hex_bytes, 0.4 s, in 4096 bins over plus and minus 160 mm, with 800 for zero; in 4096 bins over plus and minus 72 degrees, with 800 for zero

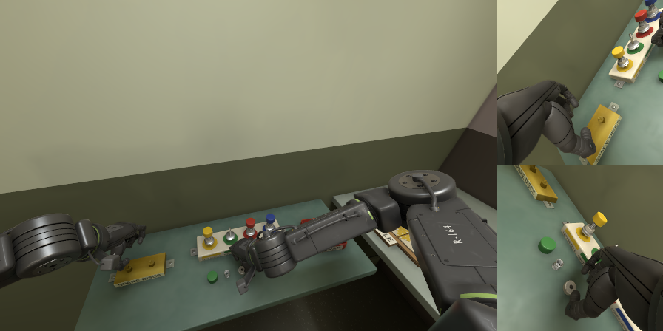R -18 538 292, 0 100 0, -62 0 79, 19, tips 14 17 90, 14 61 91, 5 36 62, -8 34 56, -18 33 50. L -273 438 269, 0 100 0, -14 0 -99, 24, tips 13 -14 91, 14 -65 92, 5 -37 62, -8 -34 55, -18 -32 50. Base. Camera 1323, 0 56 83, 100 0 0

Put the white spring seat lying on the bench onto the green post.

80180A85A800800800C57800800800800800800800800800800800800800800800800800800800800800B29800800800800800800800800800800800800800800800800800800
